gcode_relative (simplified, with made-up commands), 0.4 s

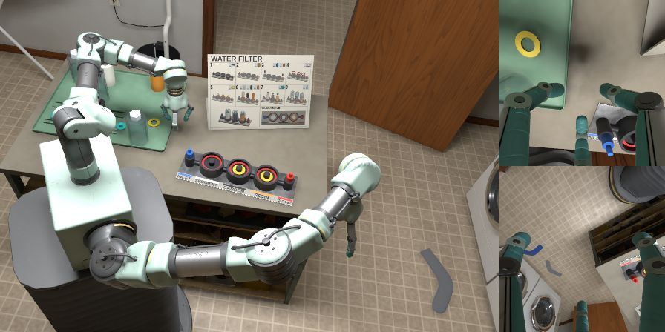R 599 -283 321, 0 0 -100, 0 100 0, 142, tips 0 -82 147, 71 41 147, -71 41 147. L 377 436 96, 0 0 -100, 99 13 0, 56, tips 0 36 146, 31 -18 146, -31 -18 147. Base. Camera 60 -722 1321, 31 55 -78, 92 -39 9

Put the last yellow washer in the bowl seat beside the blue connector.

T2 G91 G1 X-43.2 Y69.5 Z-29.5 A-0.3 B-0.1 C0.9 S55.7
